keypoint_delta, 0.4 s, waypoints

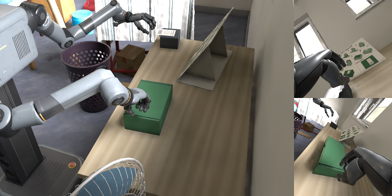R -54 768 843, 8 99 11, 59 -13 80, 22, tips 17 25 123, 25 65 124, 6 62 125, -14 63 121. L 2 788 1543, 67 65 -34, -61 75 24, 30, tips 17 -23 124, 26 -70 124, 6 -70 124, -15 -71 121. Base. Camera 926, -1 64 76, 100 2 0

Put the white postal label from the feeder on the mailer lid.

R497500491509499510492502491t500506500i500494500m500492500r500492500 L487501570514499537512507548t500499499i500500500m500500501r500500500 B500500500
